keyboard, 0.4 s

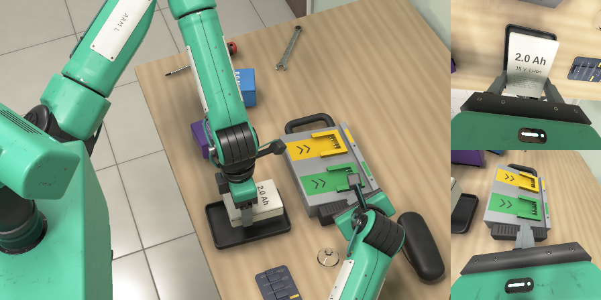R 175 1229 822, -9 61 79, 87 -33 36, 0. L -59 1219 815, 0 100 0, 26 0 -97, 75. Camera 1291, -6 78 62, 100 8 0

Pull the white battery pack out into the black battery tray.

L> a4 f4 s1 x13
